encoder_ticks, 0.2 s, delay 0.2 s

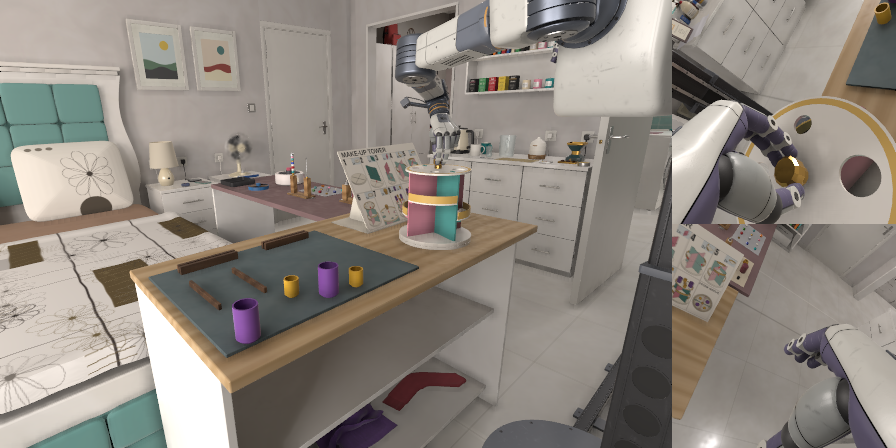R joints 107 96 -66 129 -86 92 -146, 371 -389 542, 0 0 -100, 100 0 0, 96, tips 15 -12 123, 21 106 124, 4 106 125, -13 107 122, -28 104 102. L joints 83 1 -99 58 107 -110 -149, 506 20 250, 0 0 -100, 88 -47 0, 22, tips 15 -29 124, 23 -65 125, 6 -65 125, -10 -43 56, -22 -42 51. Torso joints 858. Base. Camera -324 876 403, 82 -49 -29, -51 -86 -3
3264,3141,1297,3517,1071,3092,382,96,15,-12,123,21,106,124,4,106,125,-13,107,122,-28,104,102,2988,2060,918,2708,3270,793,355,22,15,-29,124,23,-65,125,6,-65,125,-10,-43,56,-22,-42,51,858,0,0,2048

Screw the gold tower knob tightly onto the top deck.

3264,3140,1297,3517,1071,3093,382,96,15,-12,123,21,106,124,4,106,125,-13,107,122,-28,104,102,2984,2072,930,2702,3294,806,417,29,15,-24,124,24,-70,125,6,-70,125,-10,-43,56,-21,-42,51,858,0,0,2048
